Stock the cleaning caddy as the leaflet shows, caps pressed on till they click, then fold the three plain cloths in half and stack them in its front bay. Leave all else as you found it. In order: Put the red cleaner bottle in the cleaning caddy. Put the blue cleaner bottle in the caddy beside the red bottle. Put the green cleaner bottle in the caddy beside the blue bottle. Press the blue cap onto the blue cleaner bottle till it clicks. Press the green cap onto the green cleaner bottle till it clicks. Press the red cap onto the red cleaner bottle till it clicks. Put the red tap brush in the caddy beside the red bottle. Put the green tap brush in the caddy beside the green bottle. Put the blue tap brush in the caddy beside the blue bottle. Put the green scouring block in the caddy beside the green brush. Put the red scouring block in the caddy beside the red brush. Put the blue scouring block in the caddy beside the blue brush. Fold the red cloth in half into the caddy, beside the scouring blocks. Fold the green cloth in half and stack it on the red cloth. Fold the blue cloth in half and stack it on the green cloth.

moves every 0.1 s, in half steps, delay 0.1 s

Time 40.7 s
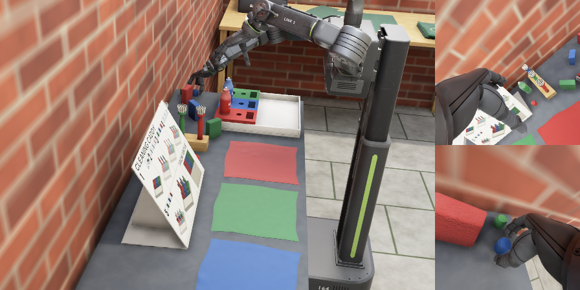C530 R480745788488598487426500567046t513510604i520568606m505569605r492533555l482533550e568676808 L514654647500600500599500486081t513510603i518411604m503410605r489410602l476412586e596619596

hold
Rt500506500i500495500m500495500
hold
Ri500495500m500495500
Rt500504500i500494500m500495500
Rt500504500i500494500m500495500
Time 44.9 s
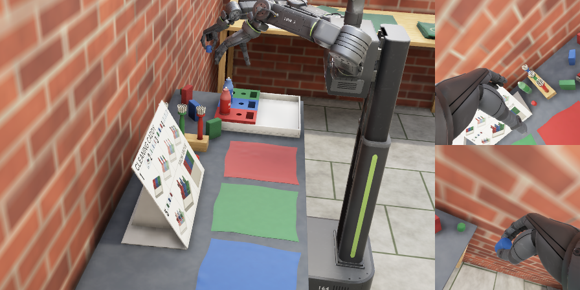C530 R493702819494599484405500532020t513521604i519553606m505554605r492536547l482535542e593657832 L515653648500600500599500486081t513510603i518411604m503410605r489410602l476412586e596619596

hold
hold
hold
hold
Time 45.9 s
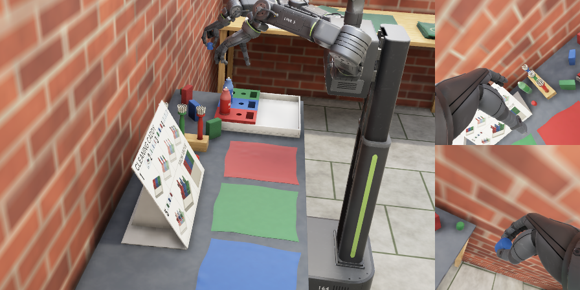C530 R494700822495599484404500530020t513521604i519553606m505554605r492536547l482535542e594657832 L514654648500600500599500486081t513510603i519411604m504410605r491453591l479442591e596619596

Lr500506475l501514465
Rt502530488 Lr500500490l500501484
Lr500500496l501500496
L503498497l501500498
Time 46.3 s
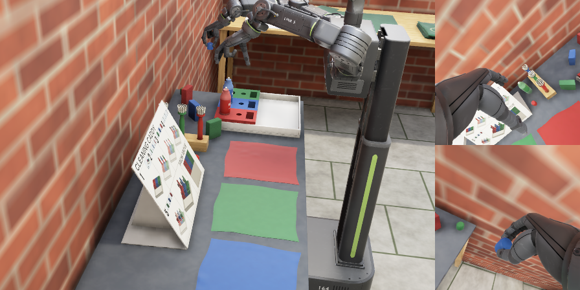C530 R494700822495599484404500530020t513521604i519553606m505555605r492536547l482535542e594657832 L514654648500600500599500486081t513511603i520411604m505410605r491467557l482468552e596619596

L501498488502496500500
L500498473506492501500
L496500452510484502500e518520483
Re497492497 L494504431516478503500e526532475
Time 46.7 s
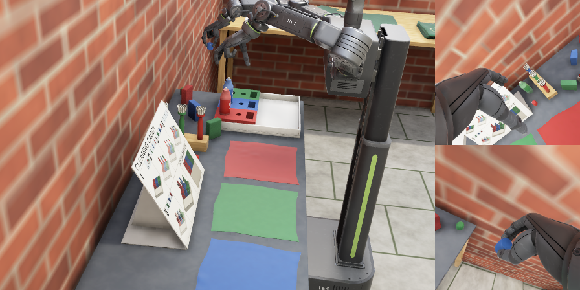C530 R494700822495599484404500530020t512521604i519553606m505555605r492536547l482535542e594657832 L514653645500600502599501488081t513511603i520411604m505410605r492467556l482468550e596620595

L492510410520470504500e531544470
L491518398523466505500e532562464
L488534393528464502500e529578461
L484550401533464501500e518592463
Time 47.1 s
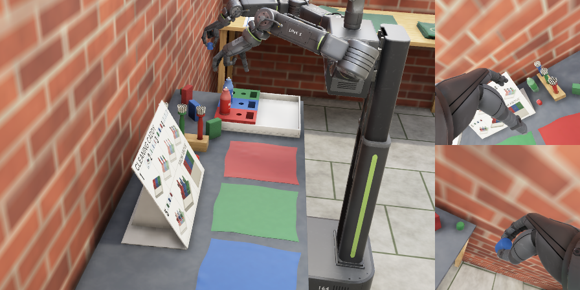C530 R494700822495598484404500529020t512521604i519553606m505555605r492536547l482535542e594656832 L513655632496599513600503504081t513511603i520411604m505410605r492467555l482468550e601627590

L479568416537468498500e505602468
L470582438538472496500e489608475
L460594469537478491500e464612484
L447598507533486491500e441610498
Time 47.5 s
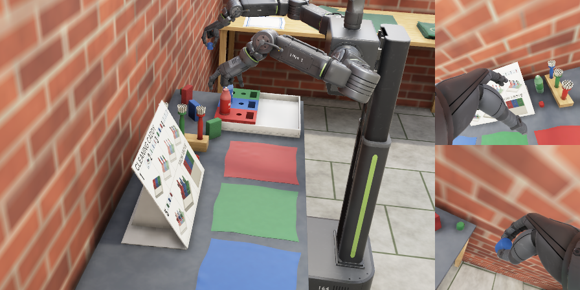C530 R494700821495599484404500529020t512521604i519553606m505555605r492536547l482535542e594656832 L509665620493595532598500521081t513511603i520411604m505410605r492467555l482468550e603642585

L438594544527494489500
L428584577519500490500e397606525
L425568601510506490500e388572538
L426548619500512492500e384526547
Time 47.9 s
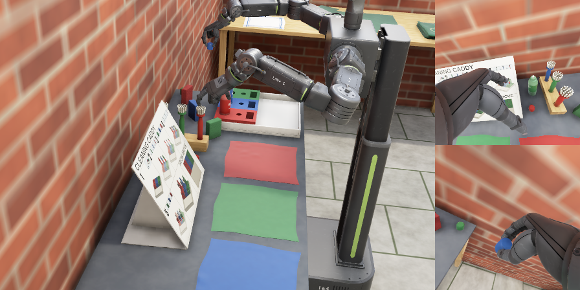C530 R494700821495599484404500530020t512521604i519553606m505555605r492536547l482535542e594656832 L499680626498589546597490524081t513511603i520411604m505410605r492467555l482468550e593660585

L430526628491514496500e387488552
Rt505530488i499484494 L437506626482514500500e392468557
L443490613474514505500
L451480596472512508500
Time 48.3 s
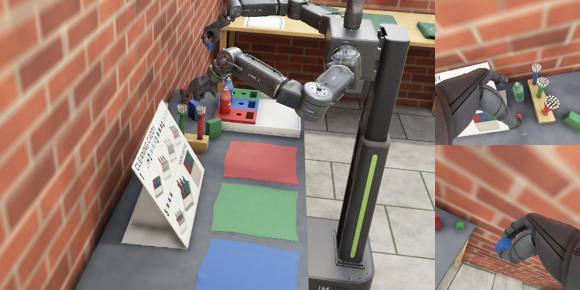C530 R494700822495599484404500530020t512521604i520553606m505555605r492536547l482535542e594656832 L487685645504591542598488517081t513511603i520411604m505410605r492467555l482468550e575662593

L457474577469508510500
Re497500495 L465470560471506510500e446424550
L472468545473502511500e463414541
L480468528477500512500e477416532
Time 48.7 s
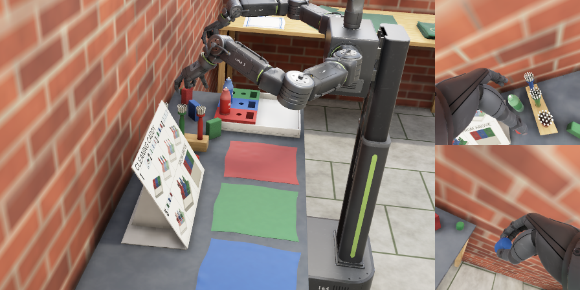C530 R494700822495599484404500530020t513521604i521552606m506555605r492536547l482535542e594655832 L480681657502596527599494513081t513511603i520411604m505410605r492467555l482468550e562657602

L487474514482500508500e485452523
L492482507489500506500e488472518
hold
hold
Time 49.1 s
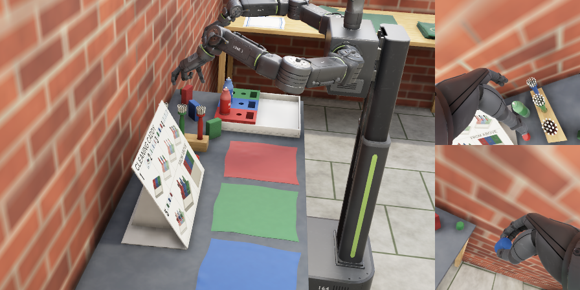C530 R494700822495599484404500530020t513521604i521552606m506555605r492536547l482535542e594656832 L477678660498598518599500514081t513511603i520411604m505410605r492467555l482468550e559647606

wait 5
L504498499
hold
hold
hold
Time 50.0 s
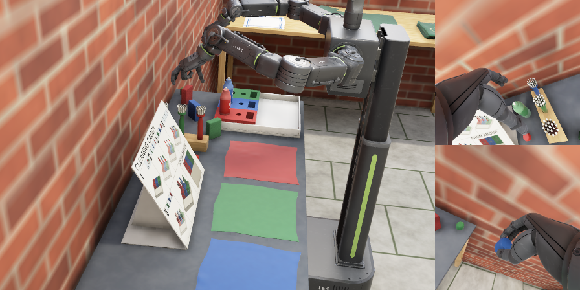C530 R494700822495599484404500530020t513521604i521552606m506555605r492536547l482535542e594656832 L477677660498599517599500514081t513511603i520411604m505410605r492467555l482468550e559646606

hold
L497508495500496500500t500495501i500508501m500505500
L490518490500494500500t500490501m500511500
L481530484500490500500t500489501m500511500
L474540478500486500500t500494500i500505500m500505500
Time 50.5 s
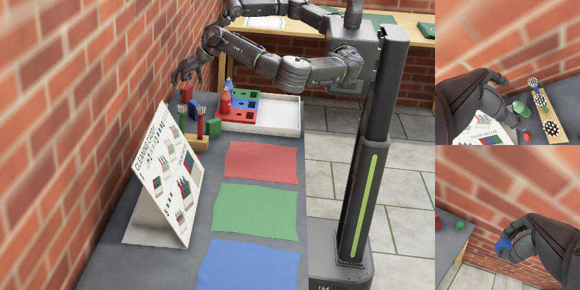C530 R494700822495599484404500530020t513521604i521552606m506555605r492536547l482535542e594656832 L476679659498599517599500516073t513504604i520418605m505418605r492467555l482468550e559646606

L471546473500484500500t500497500i500502500m500501500
L469548473500482500500t500486501i500509501m500507500r500499498l500499499
L469548473500482502500t500496500i500501500m500502500r500499500l500499500
L469550473500482502500t500501500
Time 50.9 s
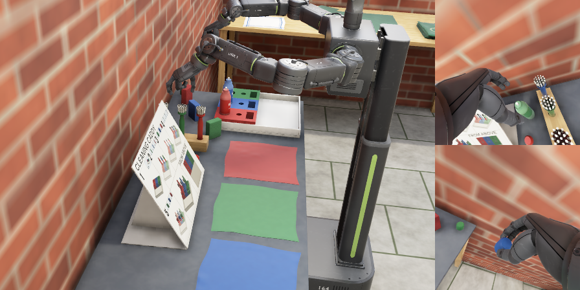C530 R494700822495599484404500530020t513521604i521552606m506555605r492536547l482535542e594656832 L472686655497599517597499524058t513494605i520424606m505424605r492466555l482467550e558649607

L470550475500482502500t500507499r500500501
L472554476500482500500
L477556481500486500500m500499500
L483560486
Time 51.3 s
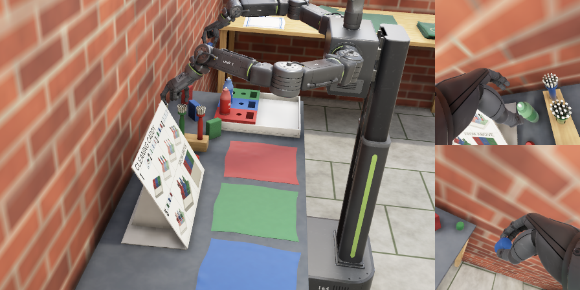C530 R494700822495599484404500530020t513521604i521552606m506555605r492536547l482535542e594656832 L466694651495598517594499533063t513499604i520422605m505423605r492466555l482467550e555652609

Rt505530488i497485494 L490562490500496502500e492516509
L497564495e495520505
L501564496e495520505
L502566498
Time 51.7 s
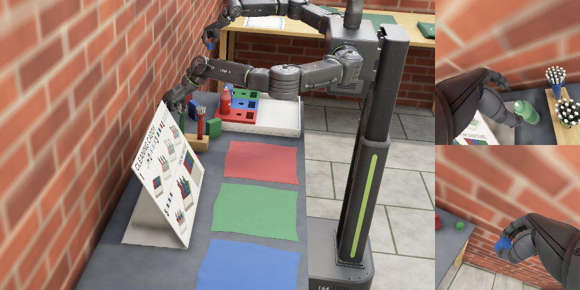C530 R494700822495599484404500530020t514521604i522552606m506554605r492536547l482535542e594656832 L464704650494598516594500535064t513499604i520422605m505422605r492466555l482467550e554655610

L502566498
L502566498
Rt503523492i497489496m499491496 L504562499
Rt503522493m499491497 L504554501
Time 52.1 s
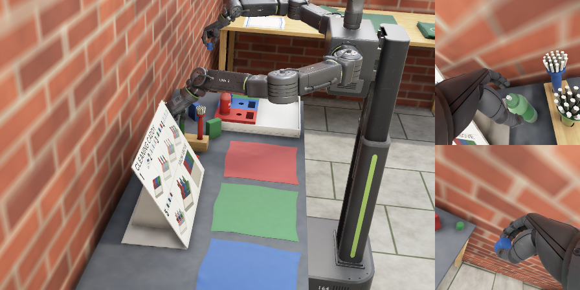C530 R494700822495599484404500530020t514521604i522552606m506554605r492536547l482535542e594656832 L464715650494598516593500535064t513499604i520422605m505422605r492466555l482467550e554659611

L504544501
L502532500
L502520498
hold
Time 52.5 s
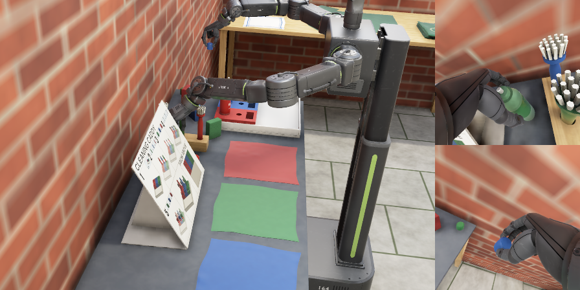C530 R494700822495599484404500530020t514521604i522553606m505555605r492536547l482535542e594656832 L464722650494598516594500535064t513499604i520422605m505422605r492466555l482467550e553662612

hold
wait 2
Lt500494500i500505500m500505500
hold
Lt500494500i500505500m500505500
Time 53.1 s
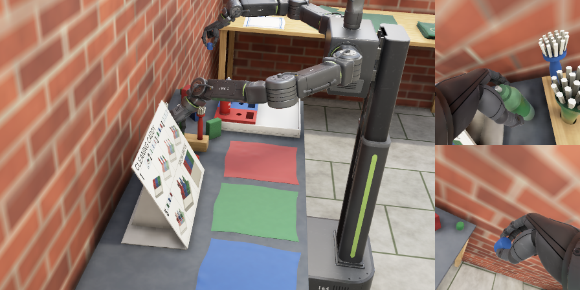C530 R494700822495599484404500530020t514521604i522553606m505555605r492536547l482535542e594656832 L464723650494598516593500535063t513498604i520423605m505423605r492466555l482467550e553663612

Lt500494500i500505500m500505500
Rt501522493i497488496 Lt500495500i500505500m500505500
Lt500495500i500505500m500505500
Lt500495500i500505500m500505500
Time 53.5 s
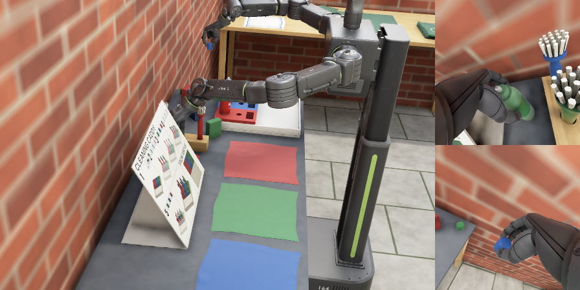C530 R494700822495599484404500530020t514521604i521553606m505555605r492536547l482535542e594656832 L464723650494598516593500535048t513491604i520430605m505430605r492466555l482467550e553663612

Li500505500m500505500
Lt500496500i500505500m500505500
Lt500501500i500501500m500501500
Lt500491499i500503499m500504499r500500499l500500499
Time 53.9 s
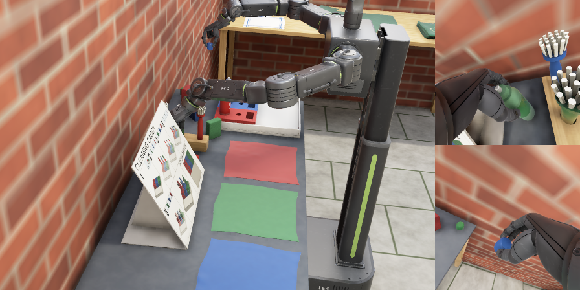C530 R494700822495599484404500530020t513521604i521553606m505555606r492536547l482535542e594656832 L464723650494598516593500535040t513488604i520435605m505435605r492466555l482467550e553663612

Lt501482497i499507499m500507498r500500497l500500498
Lt502475494i499511498m500511497
Ll501500498
L502498500t502476494i499513497m500513496r500500498l501500498
Lr500500498
Lr500500498l500500498
Li498513498r500500498l500500498
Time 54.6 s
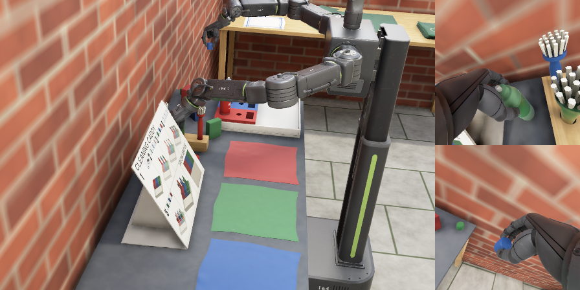C530 R494700822495599484404500530020t513521604i521553606m505555606r492536547l482535542e594656832 L464723650494598516593500536037t513485604i520436605m506436605r492466551l482467547e553663612

hold
Lr500500498l500500498
hold
L502488498
L504468499r500499499l500499499
L504438499
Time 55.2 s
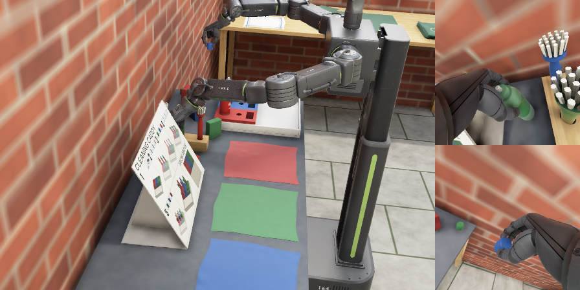C530 R494700822495599484404500530020t513521604i521553606m505555606r492536547l482535542e594656832 L464722650494598516594500535037t513485604i520436605m506436605r492466549l482467544e553663612

Re495498497 L506408499e506460493
L508384500
L510374500r500499499l500499499
L509372498
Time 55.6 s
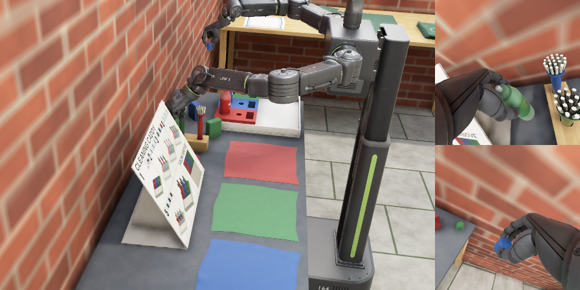C530 R494700822495599484404500530020t513521604i521553606m505555606r492536547l482535542e594655832 L465709650494598516593500536037t513485604i520436605m506436605r492465548l482466543e554658610

L508372500
L508372500
L508372500e500450508
L512374509
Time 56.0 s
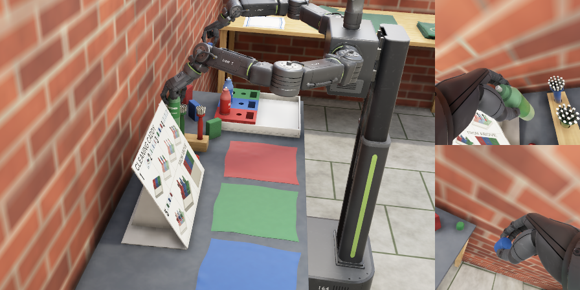C530 R494700822495599484404500530020t513521604i521553606m505555606r492536547l482535542e594655832 L466689649494598516593500536037t513485604i520436605m506436605r492464547l482465542e555651609

L519382525500504500500
L528404549500512500500e496450520
L537436575500520500500e496458520
L543464597500528500500e491468523
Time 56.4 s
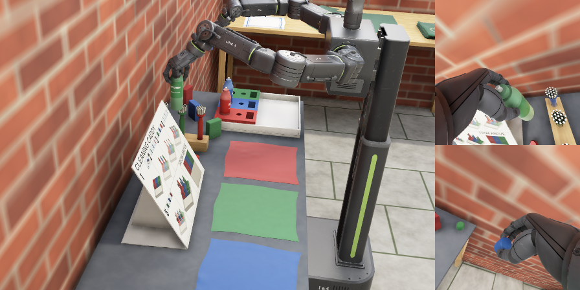C530 R494700822495599484404500530020t513521604i521553606m505555606r492536547l482535542e594655832 L468672654494598517595500533037t513485604i520436605m506436605r492464547l482465542e556644611

L546484610500530500500e486480526
L547494614500532498500e482488529
L549498615500530500500e479490532
L549498615500530500500e476492538
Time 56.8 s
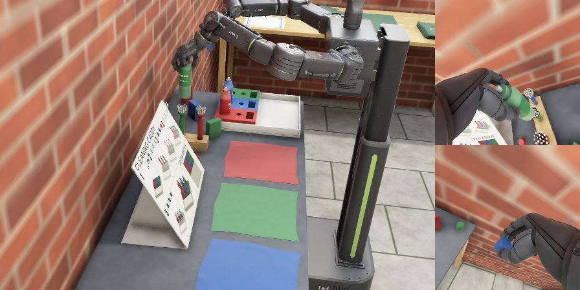C530 R494700822495599484404500530020t513521604i521553606m505555606r492536547l482535542e594655832 L475669671497599517599500517037t513485604i520436605m506436605r492464547l482465542e554639614

L549500615500532500500e475492542
L549500617502532500500e474492544
L549500617502532498500e474492548
L549500617502530498500e472492553
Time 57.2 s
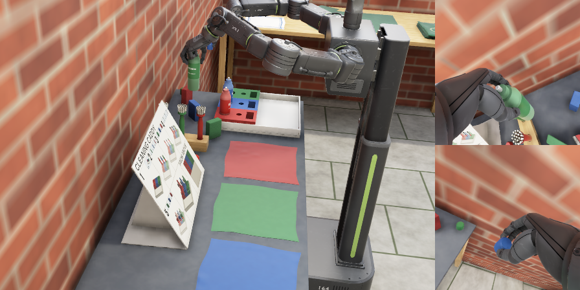C530 R494700822495599484404500530020t513521604i521553606m505555606r492536547l482535542e594655832 L482670689500599517600500500037t513485604i520436605m506436605r492464547l482465542e551638619

L549500615500530500500e474492556
L547500614500530500500e473496560
L549500615500532500500e474494564
L549500615502532500500e476494566
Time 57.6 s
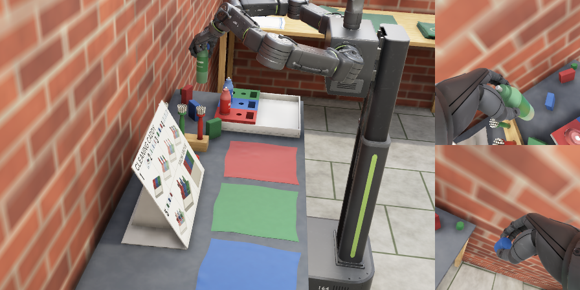C530 R494700822495599484404500530020t513521604i521553606m505555606r492536547l482535542e594655832 L489670708503599517599500484037t513485604i520436605m506436605r492464547l482465542e547636628

L549500615502532500500
Rt501521493i497487496m500490496 L549498615502530500500
L547498614500530500500
L547500614500530500500
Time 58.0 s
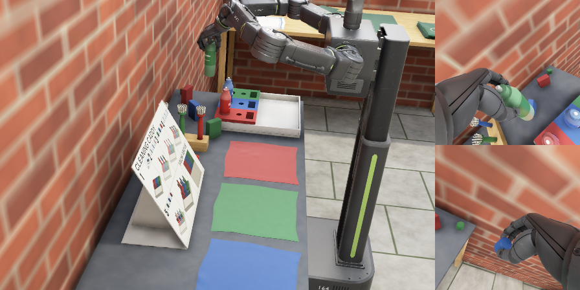C530 R494700822495599484404500530020t513521604i521553606m505555606r492536547l482535542e594655832 L496670726506599516595500468037t513485604i520436605m506436605r492464547l482465542e543635638

L547500614502532500500
L549500615502530500500e490502588
L550500613502530500500e493502591
L550500613502530500500e497504593
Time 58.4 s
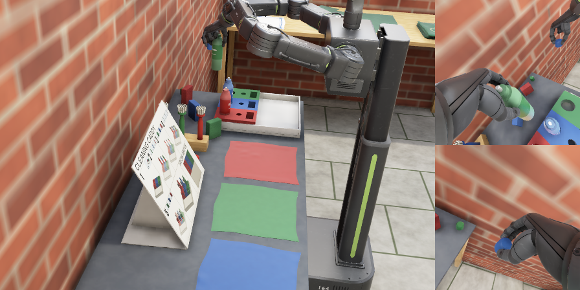C530 R494700822495599484404500530020t513521604i520553606m505555606r492536547l482535542e594655832 L503671745508599515588500452037t513485604i520436605m506436605r492464547l482465542e540636651

Rt502522493i498487495 L550500613502532500500e500508596
L549512608502530500500e501524592
Rt502523492m500489495 L551534597502526500500
Rt503524492i497487495 L549560578502520500500
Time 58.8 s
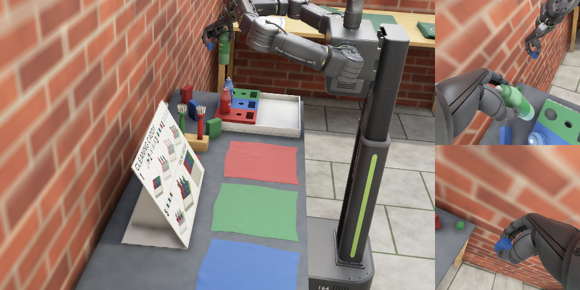C530 R494700822495599484404500530020t512521604i521552606m505555606r492536547l482535542e594655832 L511672763511599513579499439037t513485604i520436605m506436605r492464547l482465542e540636666

L544584552
L537604528
L530614513
L520614504e492556507
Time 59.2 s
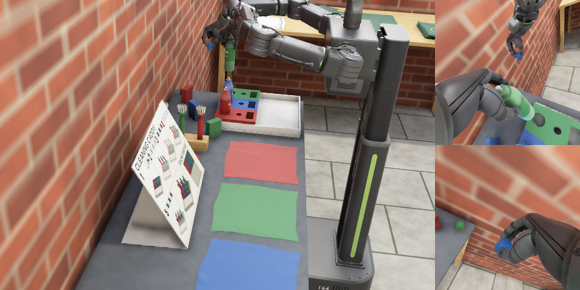C530 R494700822495598484404500530020t512521604i520552606m506555605r492536547l482535542e594655832 L517685772512599513575500433037t513485604i520436605m506436605r492464547l482465542e539643674

Rt504525491 L512610501e494552507
L506594499
Rt504526491i497486495m499488495 L505574497
Rt503527490 L503550497
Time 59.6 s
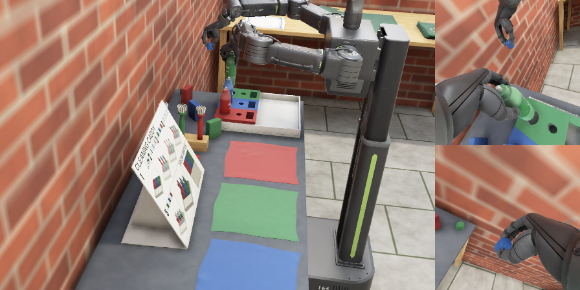C530 R494700822495599484404500530020t513521604i520552606m506555605r492536547l482535542e594655832 L518702772512598513574500433037t513485604i520436605m506436605r492464547l482465542e538652675

hold
Ri498485494
Rt503528489i498484494
Rm500487494
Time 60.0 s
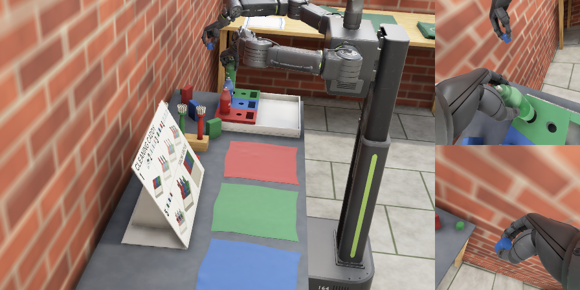C530 R494700822495599484404500530020t513521604i520553606m505555605r492536547l482535542e594655832 L518707772512598513574500433037t513485604i520436605m506436605r492464547l482465542e538655675

Rt503529489
Rt504529488
Rt504530488i497484494
hold
L503496495
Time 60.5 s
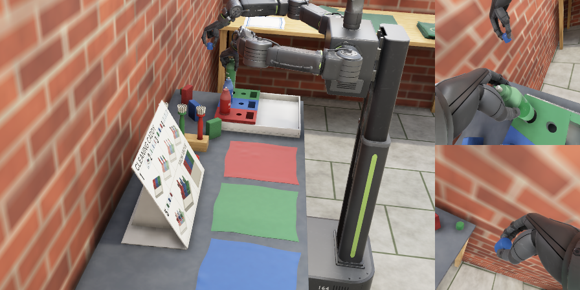C530 R494700822495598484404500530020t513521604i521552606m506555605r492536547l482535542e594655832 L518707772512598513574500433037t513485604i520436605m506436605r492464547l482465542e538655675

Lm499512497
hold
hold
hold
L500500498
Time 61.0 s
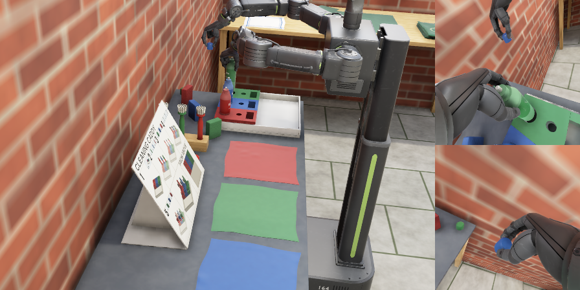C530 R494700822495598484404500530020t513521604i521552606m506555605r492536547l482535542e594655832 L519707772512598513574500433037t513485604i520436605m505436605r492464547l482465542e538655675

L503504497500500498500
L503510497
L505512497501500496500
L503512497
L503512497
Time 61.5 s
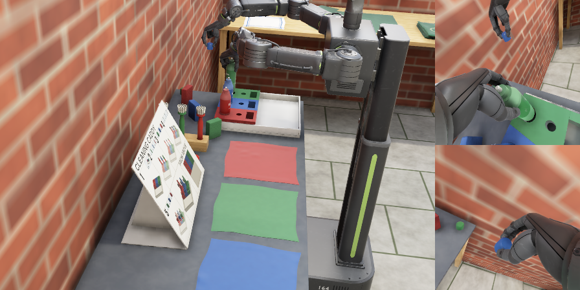C530 R494700822495598484404500530020t513521604i521552606m506555605r492536547l482535542e594655832 L519709772513598513574499433037t513485604i520436605m504436605r492464547l482465542e538656675

L503512497500500500500
L502512498
L502512498
L502512498
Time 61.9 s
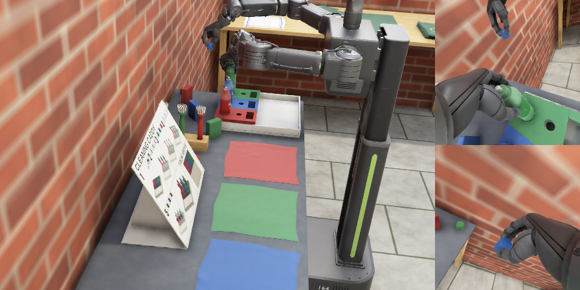C530 R494700822495598484404500530020t513521604i521552606m506555605r492536547l482535542e594655832 L519711772513598513574499433037t513485604i520436605m504436605r492464547l482465542e538658675

L503512497
L503512497
L503512497
L503512497
